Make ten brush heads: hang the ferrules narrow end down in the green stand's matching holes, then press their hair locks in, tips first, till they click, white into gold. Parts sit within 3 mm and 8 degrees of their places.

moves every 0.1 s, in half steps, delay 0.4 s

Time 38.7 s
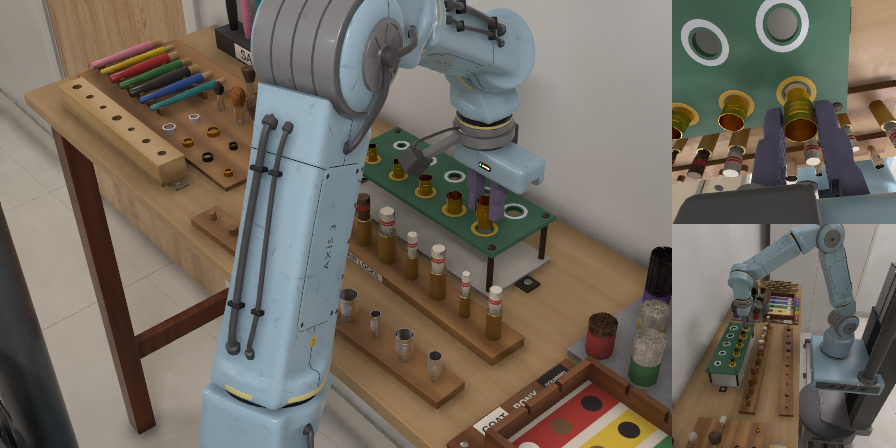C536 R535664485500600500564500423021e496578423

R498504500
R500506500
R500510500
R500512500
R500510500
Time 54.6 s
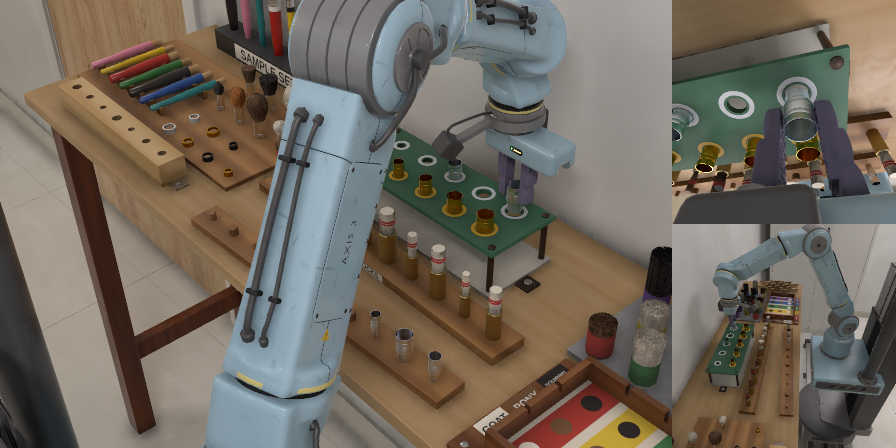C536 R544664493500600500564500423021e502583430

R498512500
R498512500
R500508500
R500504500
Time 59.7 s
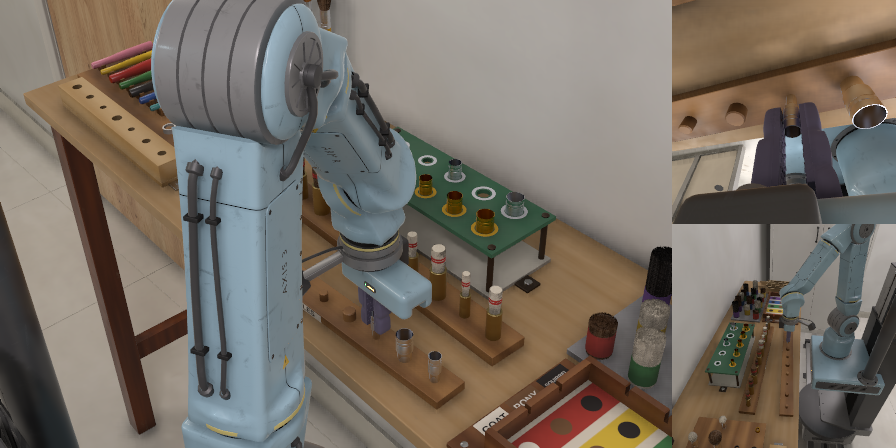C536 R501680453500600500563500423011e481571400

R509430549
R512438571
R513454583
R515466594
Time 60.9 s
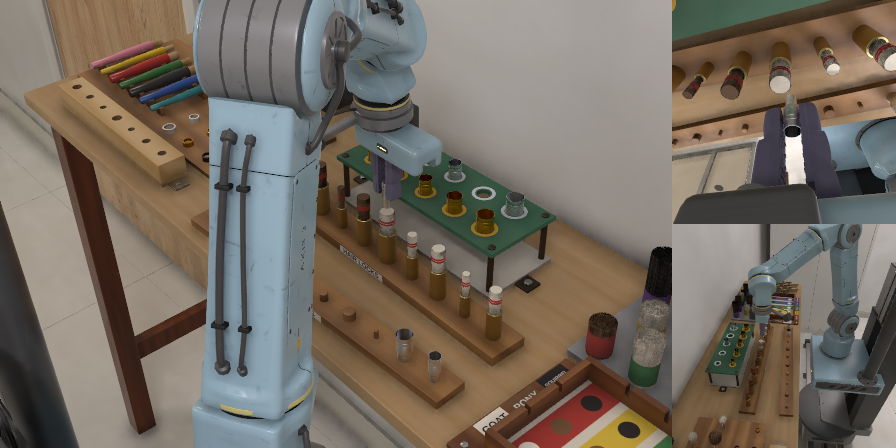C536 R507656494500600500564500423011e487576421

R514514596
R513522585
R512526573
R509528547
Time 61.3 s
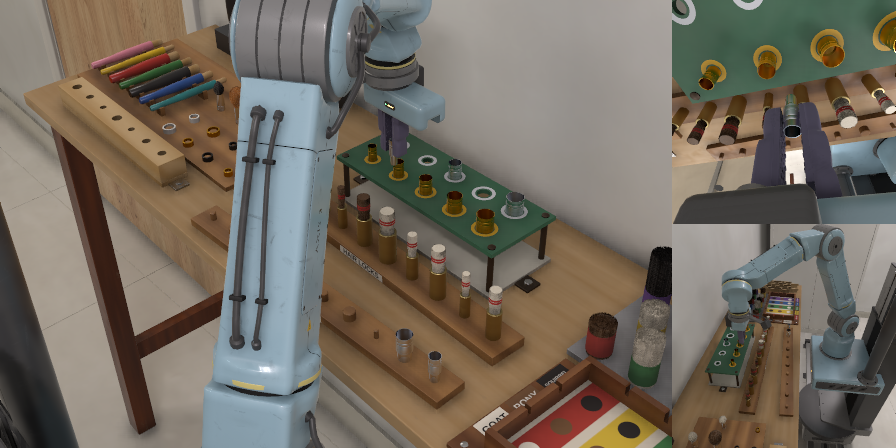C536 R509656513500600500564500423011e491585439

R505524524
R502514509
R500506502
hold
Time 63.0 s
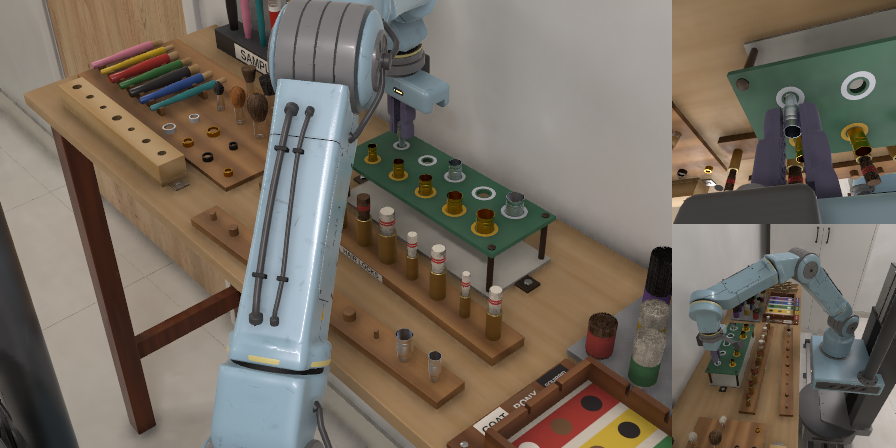C536 R512665532500600500564500423011e494597454

hold
R500502500
hold
R498502500
hold
R498502501
hold
R500502500
R500504500
R500508500
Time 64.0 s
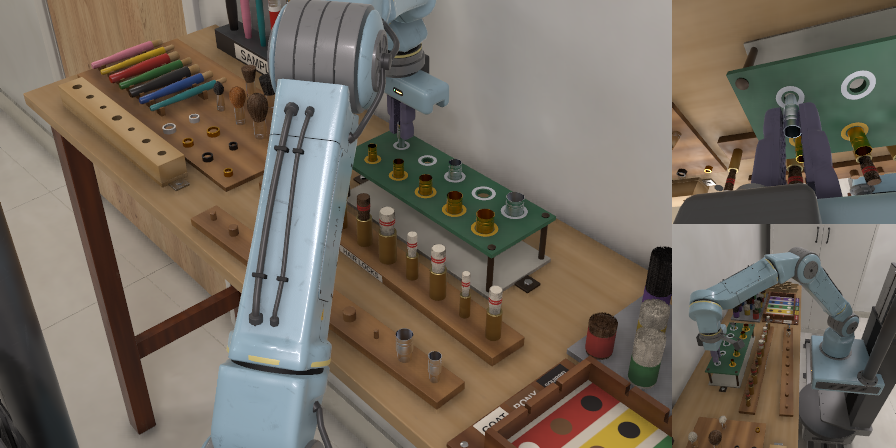C536 R512665532500600500564500423011e494597454

R500510500
R500512500
R502512499
hold
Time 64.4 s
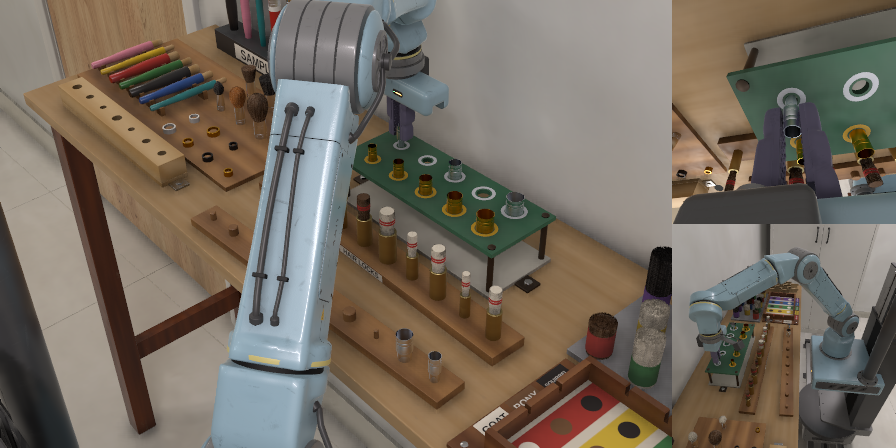C536 R512667532500600500564500423011e494597455

R500502500
hold
hold
R500500500500500500510
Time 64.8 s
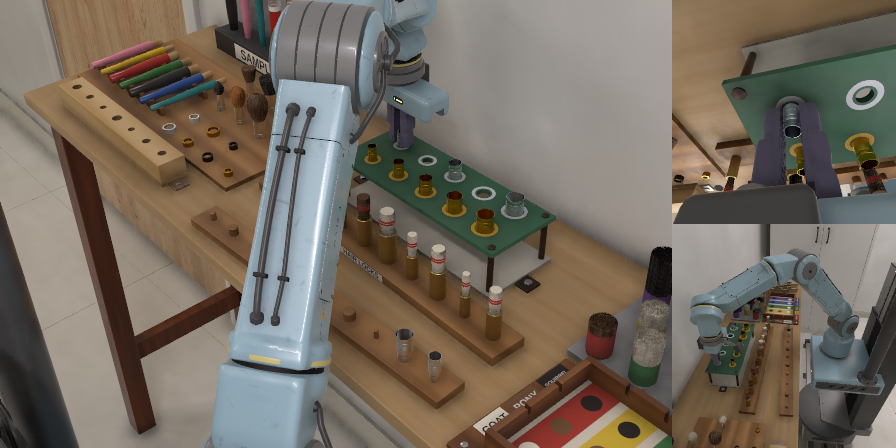C536 R512668532500600500564500423011e494597455

R500500500500500500506
hold
hold
hold
hold
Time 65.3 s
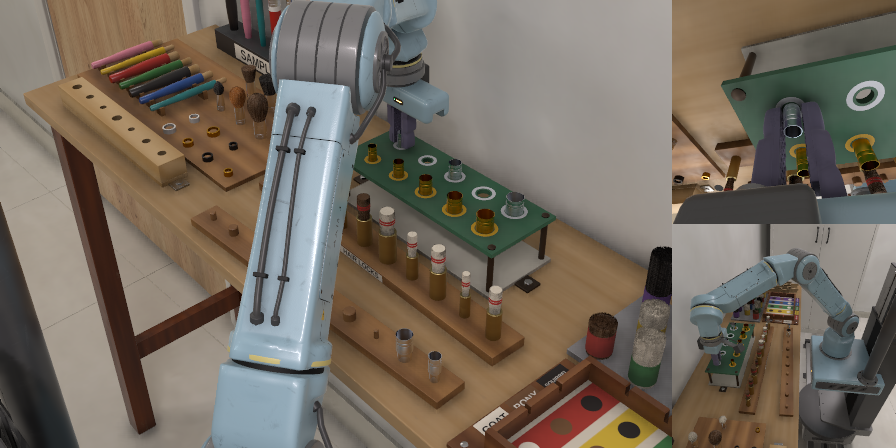C536 R512668532500600500564500423017e494597455

R500476502
R498450500
R496430481
R498430456500500500509
R497450425
R494482404
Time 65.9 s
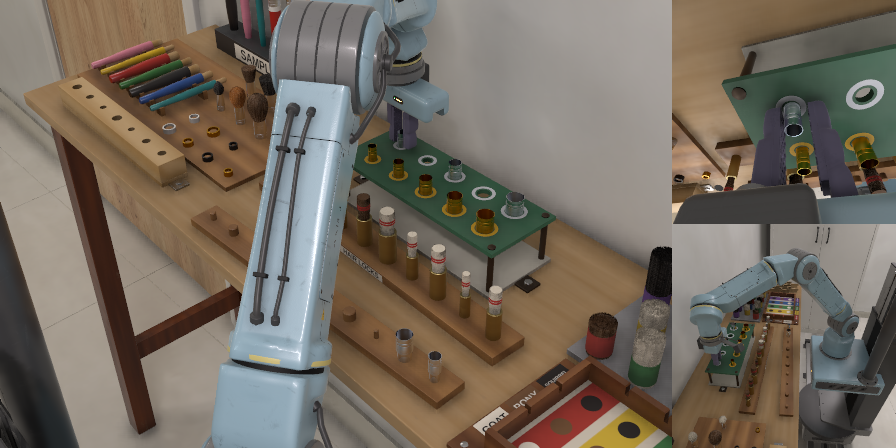C536 R512665532500600500564500423017e494596454

R492502393
R491510391
R493518391498500500500
R494522396
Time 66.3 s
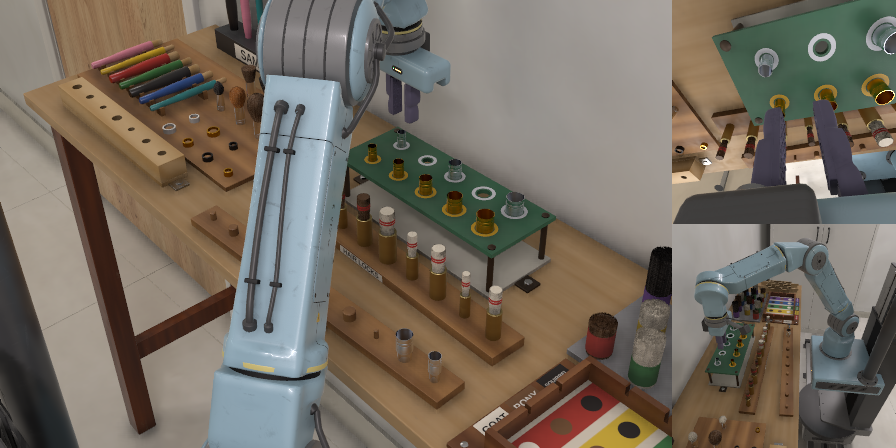C536 R511653517500600501563501423026e491586440

R494524396
R492524393
R492526395
R494530396
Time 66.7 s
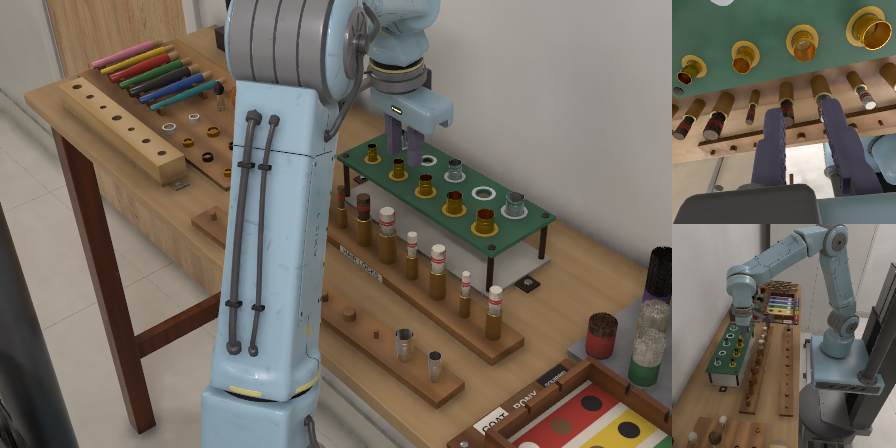C536 R510656497500600500563500423026e487576422

R493530398
R493532398
R493532406
R494530421
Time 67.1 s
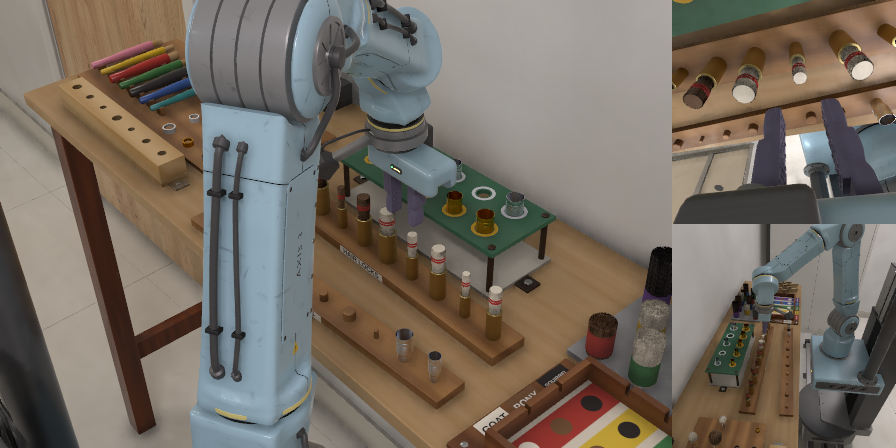C536 R509662474500600500563500423026e483571405

R495524441
R499518463
R500512484
hold
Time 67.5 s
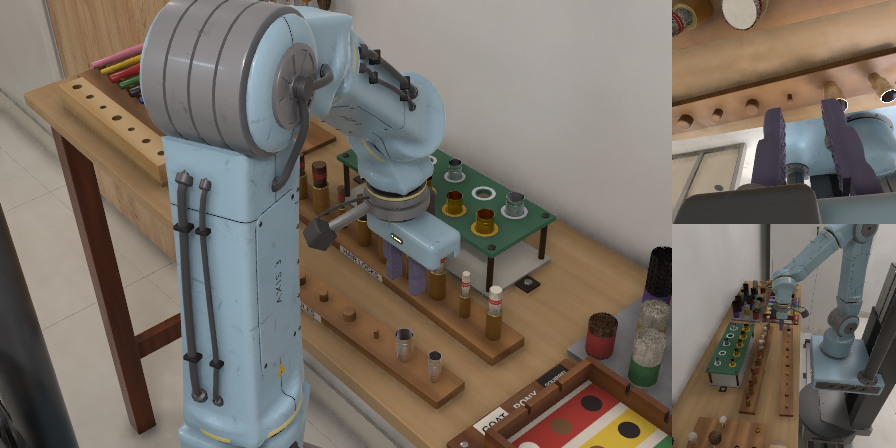C536 R508670451500600500563500423026e478570393

R500500500
hold
R500502500
R500514500
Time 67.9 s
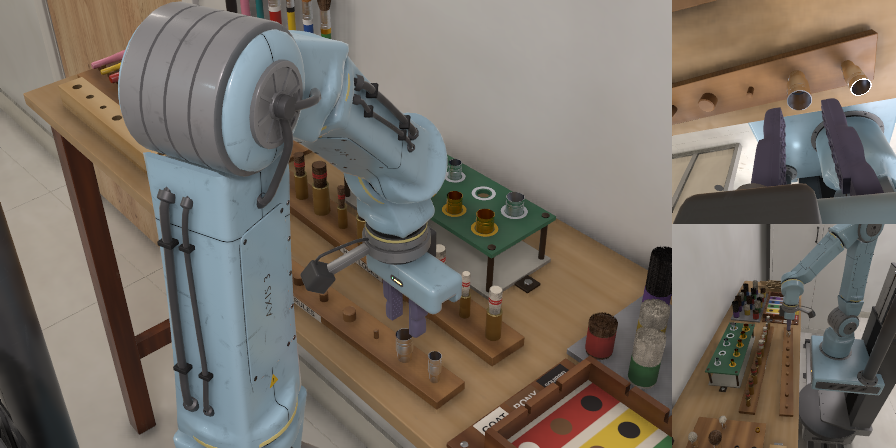C536 R508672446500600500563500423026e478570391

R500528500
R500534498
R503532497
R502520499
R500508500
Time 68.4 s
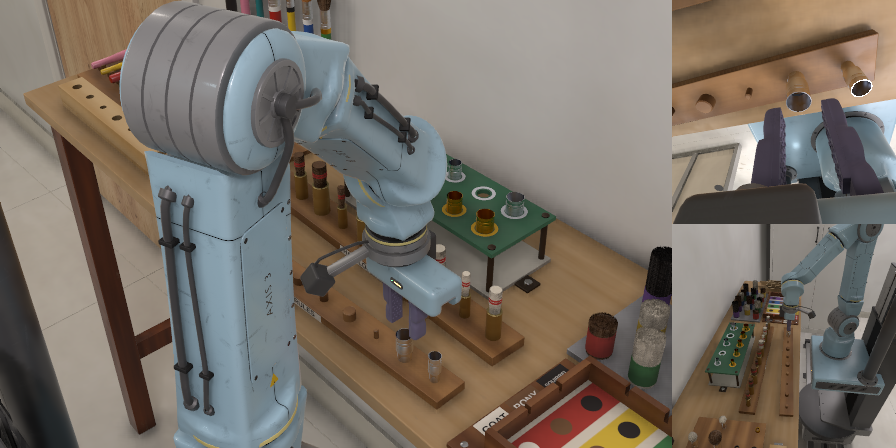C536 R508674446500600500563500423026e479570393

hold
R500500500
R500500500500500500488
R500500500
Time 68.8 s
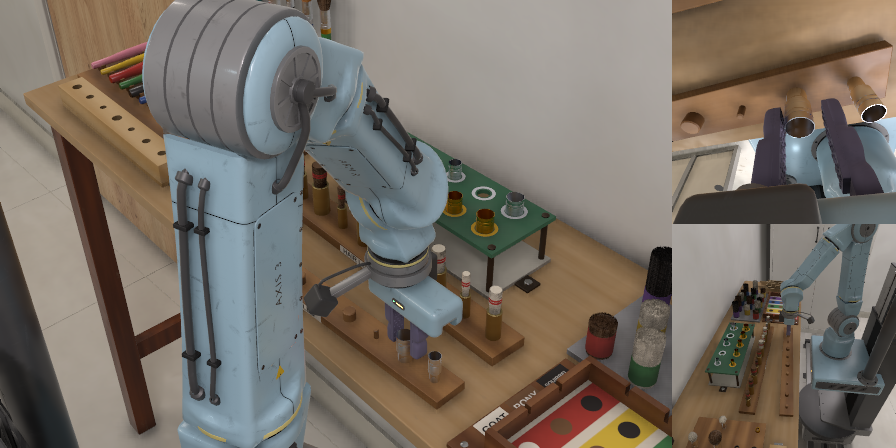C536 R509680446500600500563500423026e481570397

hold
hold
hold
R500500500500500500493
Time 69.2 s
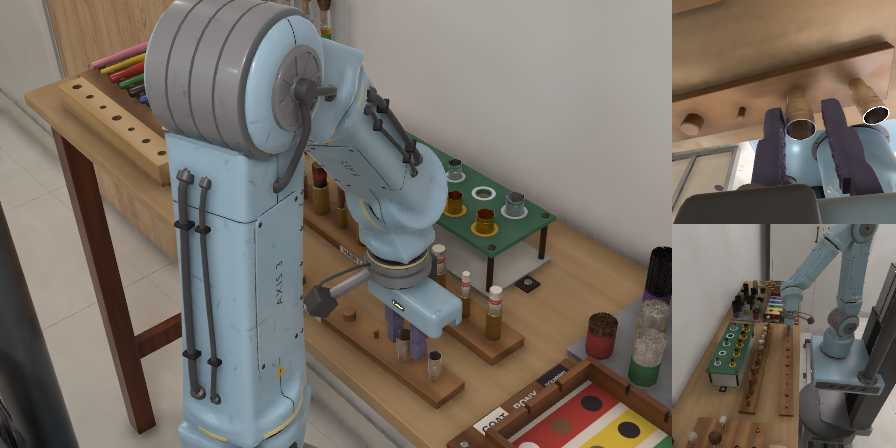C536 R509680446500600500563500423021e481570397

hold
R500500500500500500504
hold
hold
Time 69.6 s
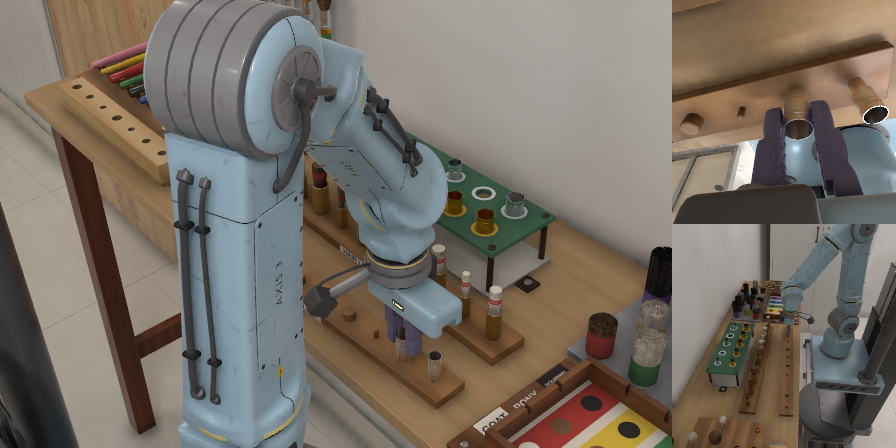C536 R509680446500600500563500423018e481570397

hold
R500476500
R503450505
R514430528
R528428554
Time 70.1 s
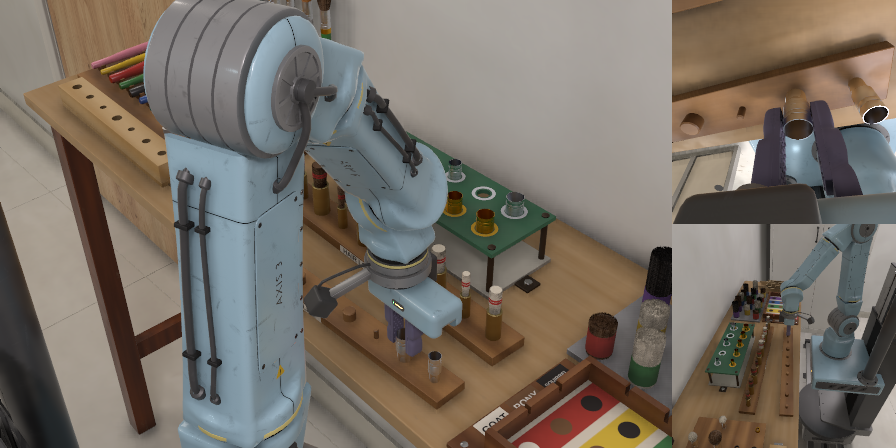C536 R509680446500600500563500423018e481570397

R538438575
R545450587
R550462594
R550470594
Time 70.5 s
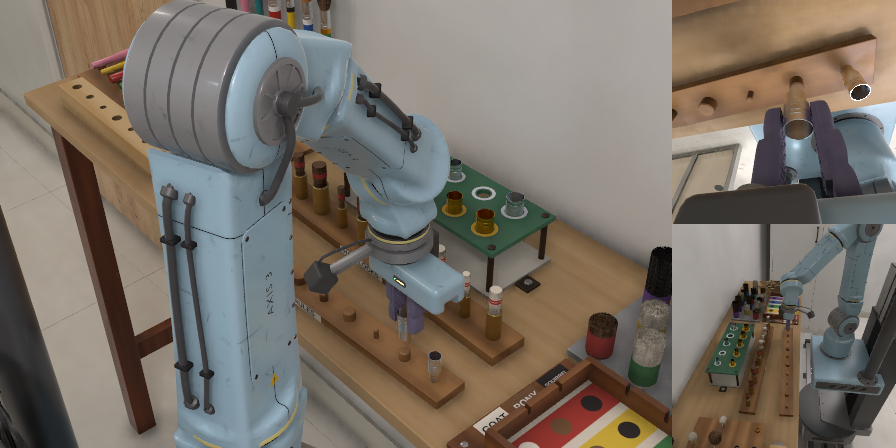C536 R511669450500600500563500423018e479570393

R549478596
R549486596
R551496598
R551506596
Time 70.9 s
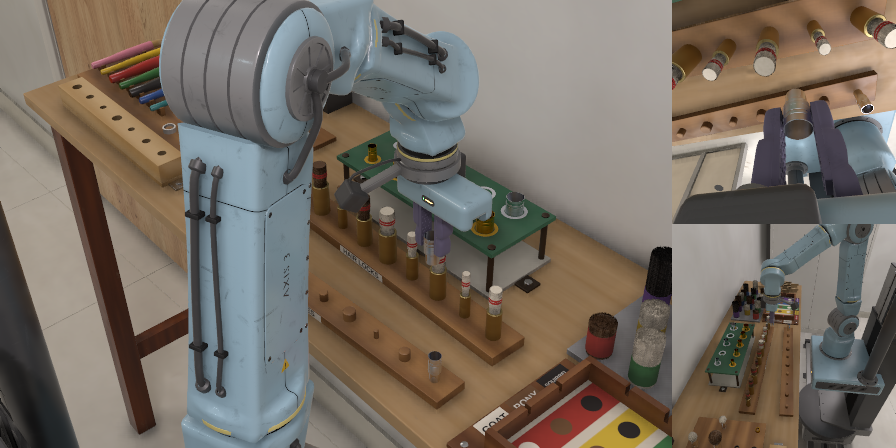C536 R521657471500600500563500423018e486572407

R544522584
R535534570
R521536542
R509534521
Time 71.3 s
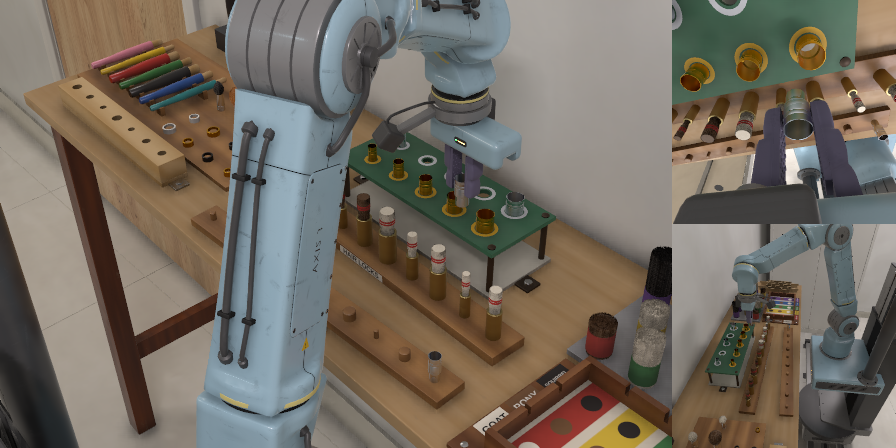C536 R530656490500600499564500423018e495579425

R503520505
hold
hold
hold
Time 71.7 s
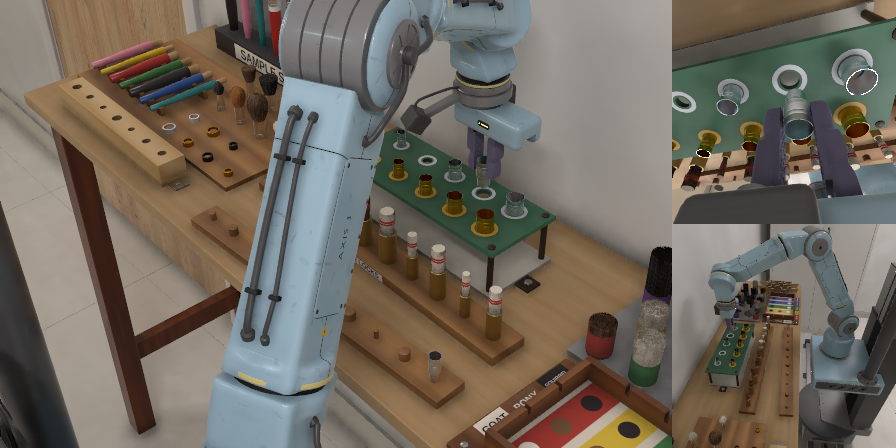C536 R536662502500600500563500423018e500585435

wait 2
R498502500
R498506500
R500510500
R500512500
R500500500
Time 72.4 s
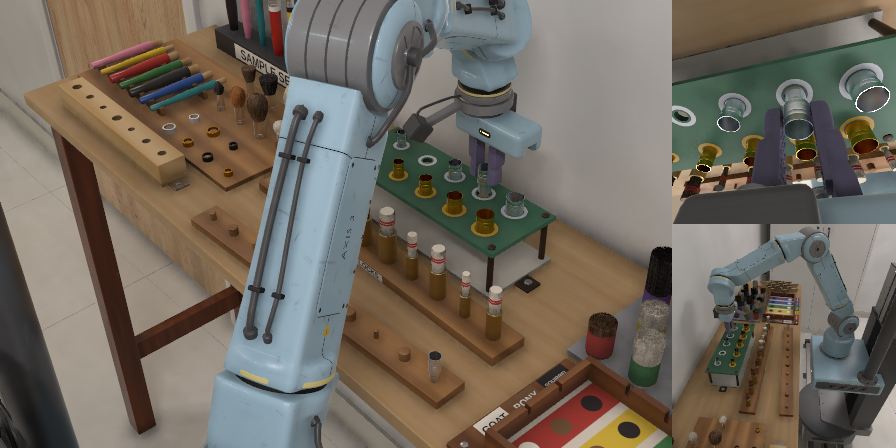C536 R536664503500600500563500423018e500585435

hold
hold
hold
hold
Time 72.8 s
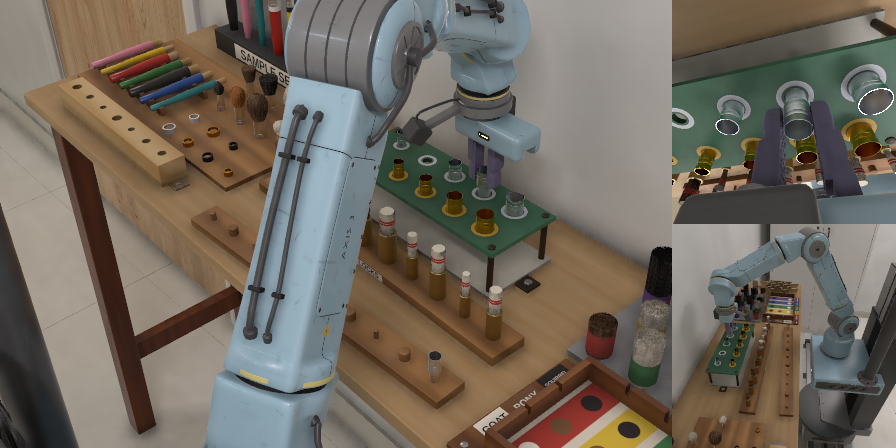C536 R536665503501600500563500423018e500585436

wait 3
R500502500
hold
R501502502
hold
hold
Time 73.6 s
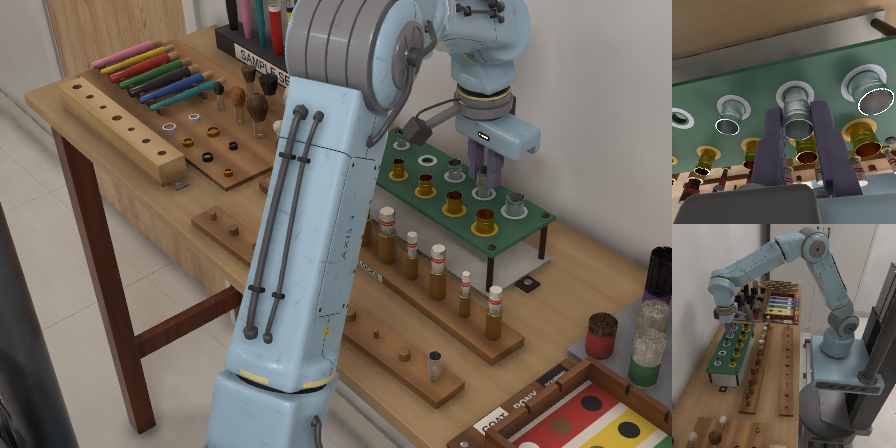C536 R536665503500600500563500423018e500585436

hold
R502502500
R502506500
R502510500
R500512500
R500512500
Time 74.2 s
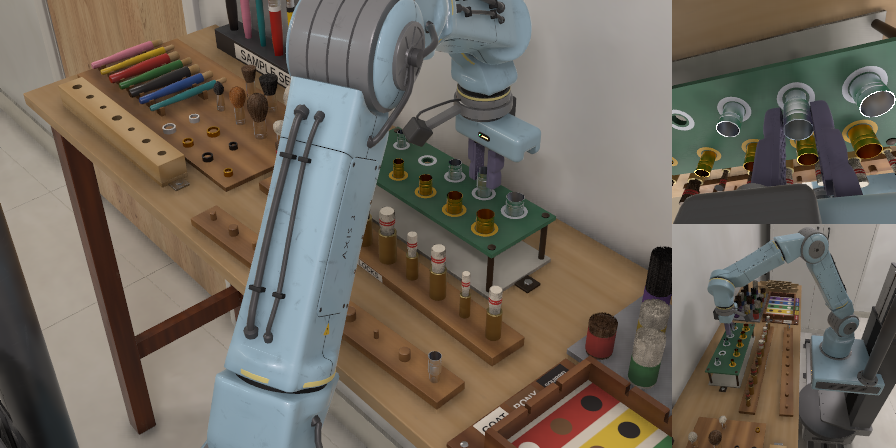C536 R536665503500600500563500423018e501585436

R498510500
hold
hold
hold
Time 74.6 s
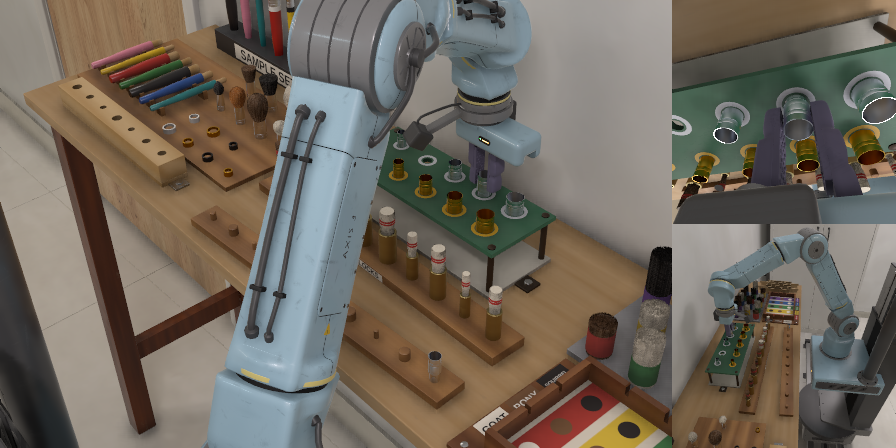C536 R536667503500600500563500423018e501586436

R500500500500500500510
R500500500500500500506
hold
hold
hold
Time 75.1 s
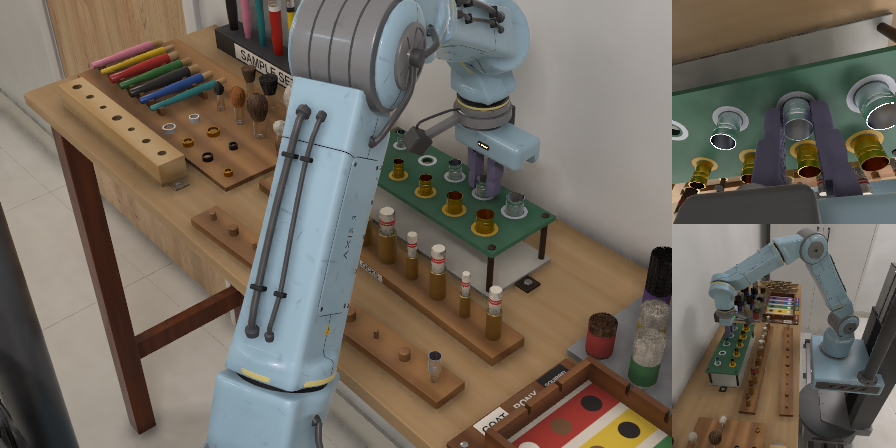C536 R536668503500600500563500423018e501586437

hold
R500478500
R499452498
R492432482
R485430459500500500496
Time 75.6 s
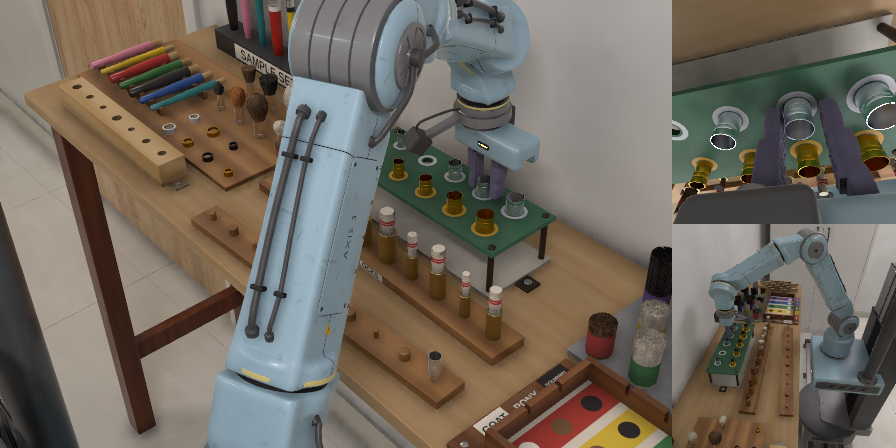C536 R536668503500600500563500423024e501586437

R477448431
R473474414
R469498404
R469512406
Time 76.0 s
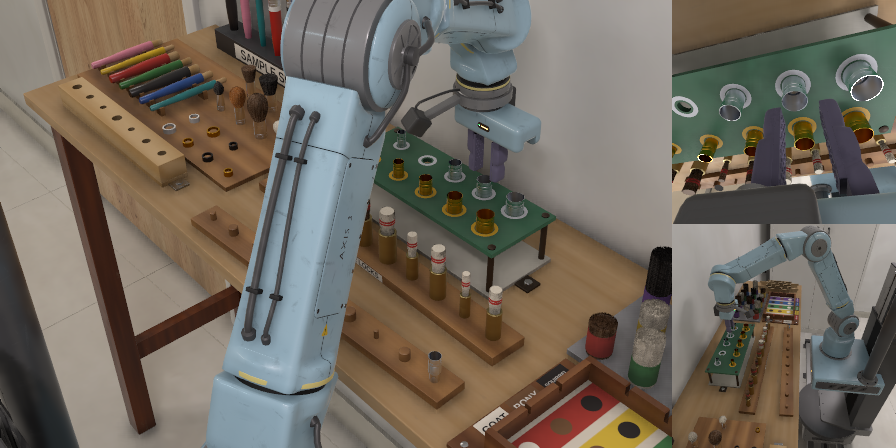C536 R535656498500600500563500423021e498581430

R469522404
R471526407
R470532409
R472534411
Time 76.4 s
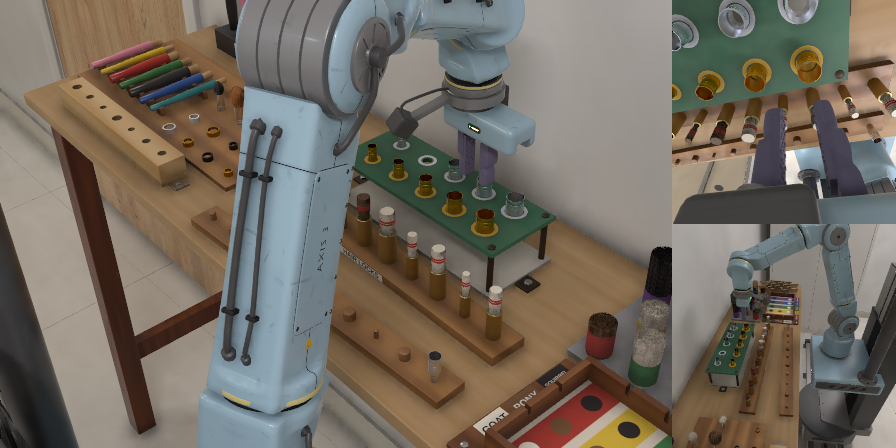C536 R530653481500600500563500423020e490574413

R471538413
R471540413
R474540420
R477538433
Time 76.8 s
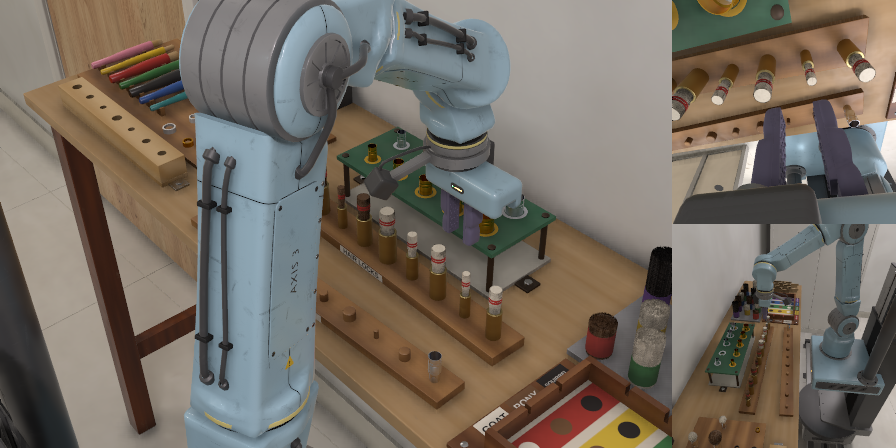C536 R523661458500600500563500423020e483571399

R484530453
R490522471
R495512485
hold
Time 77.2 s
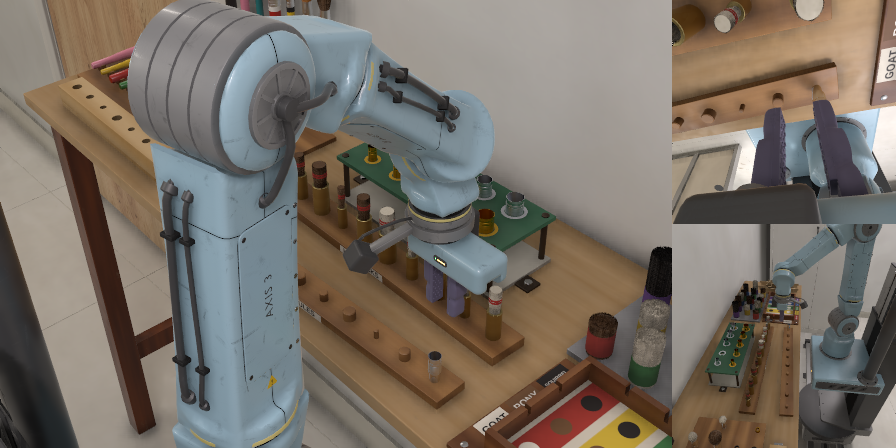C536 R518668443500600500563500422020e477570389

hold
hold
R500516500
R500530500
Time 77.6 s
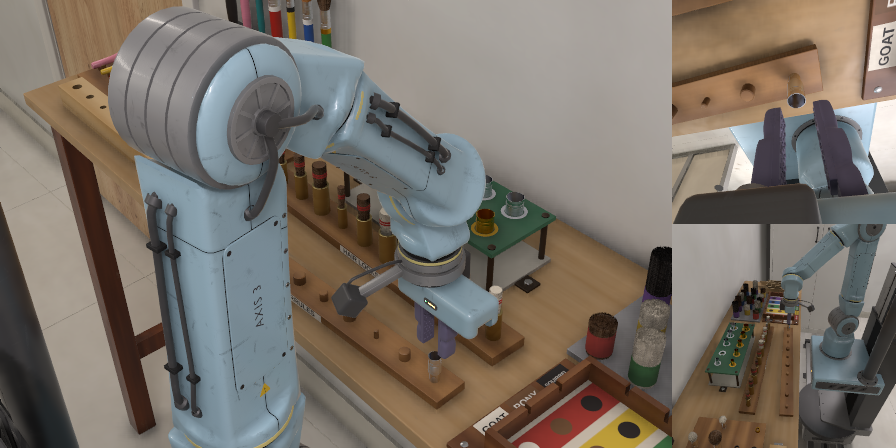C536 R516672437500600500563500423020e477570388

R502536499
R503532497
R500520498
R500508500
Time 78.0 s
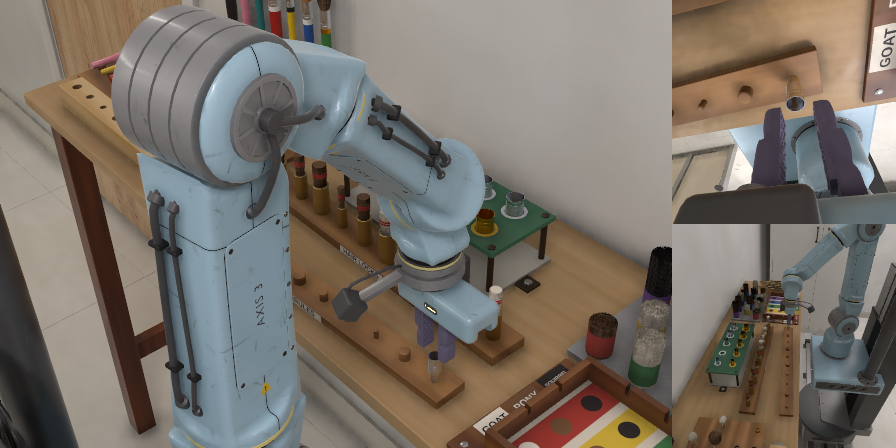C536 R516676437500600500563500423020e478570390

hold
hold
R500500500500500500489
hold
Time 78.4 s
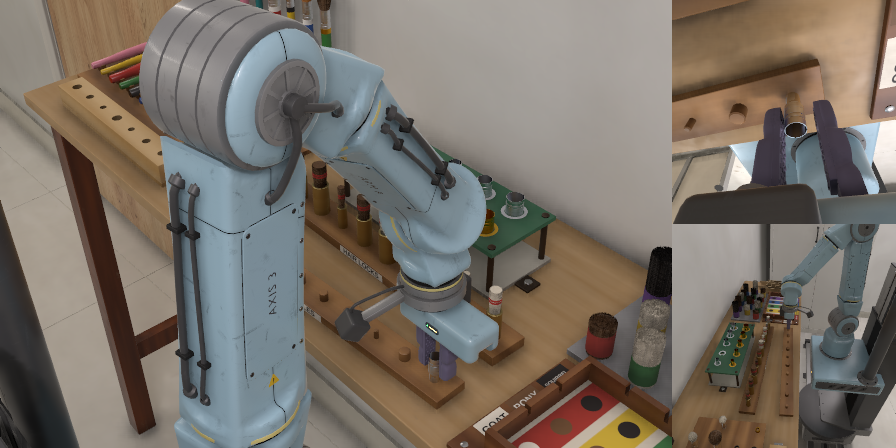C536 R517680436500600500563500422020e481570393

hold
hold
hold
R500500500500500500495
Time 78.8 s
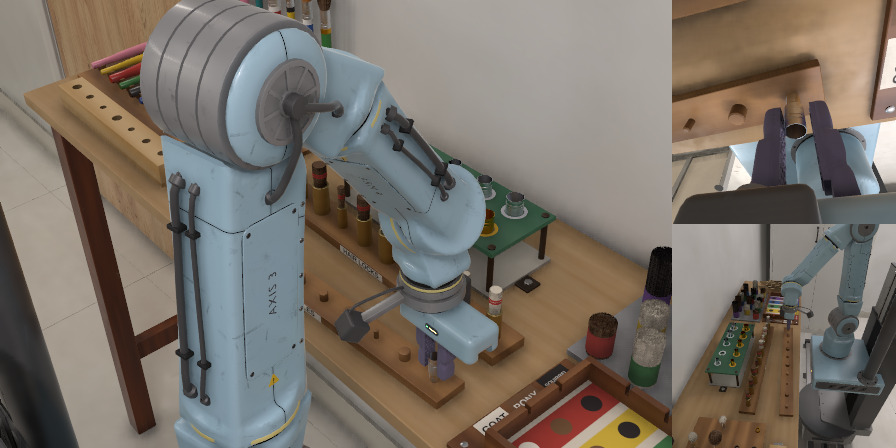C536 R517680437500600500563500422014e481570394

hold
hold
R500476500
R501450506
